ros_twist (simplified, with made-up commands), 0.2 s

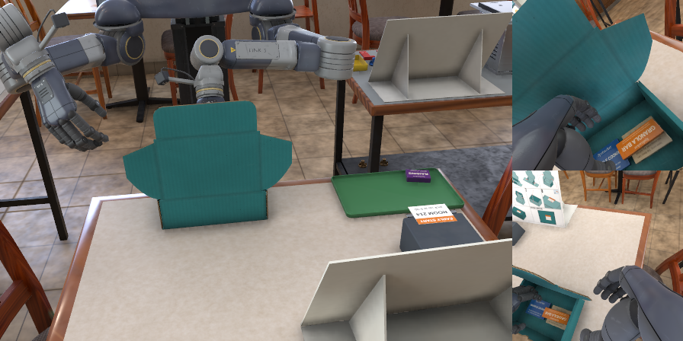R 573 -196 1009, -36 57 -74, 91 6 -41, 54, tips 15 12 124, 21 81 125, 4 81 125, -12 82 122, -27 84 109. L 504 5 874, 0 0 -100, -100 0 0, 60, tips 15 -9 125, 21 -84 126, 4 -84 125, -13 -85 121, -28 -87 110. Base. Camera 1527 30 1428, -86 7 -50, 10 99 -4

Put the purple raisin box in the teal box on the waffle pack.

right_twist: {linear: {x: 0.000, y: 0.003, z: 0.001}, angular: {x: 0.00, y: 0.00, z: 0.00}}
right_gripper: {position: 0.053}
right_thumb: {thumb_x: 0.000, thumb_y: 0.000, thumb_z: 0.000}
right_index: {index_x: 0.000, index_y: 0.000, index_z: 0.000}
right_middle: {middle_x: 0.000, middle_y: 0.000, middle_z: 0.000}
right_ring: {ring_x: 0.000, ring_y: 0.000, ring_z: 0.000}
right_little: {little_x: 0.000, little_y: 0.000, little_z: 0.000}
left_twist: {linear: {x: -0.015, y: 0.234, z: 0.007}, angular: {x: 0.00, y: -0.01, z: -0.11}}
left_gripper: {position: 0.060}
left_thumb: {thumb_x: 0.000, thumb_y: 0.000, thumb_z: 0.000}
left_index: {index_x: 0.000, index_y: 0.000, index_z: 0.000}
left_middle: {middle_x: 0.000, middle_y: 0.000, middle_z: 0.000}
left_ring: {ring_x: 0.000, ring_y: 0.000, ring_z: 0.000}
left_little: {little_x: 0.000, little_y: 0.000, little_z: 0.000}
cmd_vel: {linear: {x: 0.000, y: 0.000}, angular: {z: 0.00}}
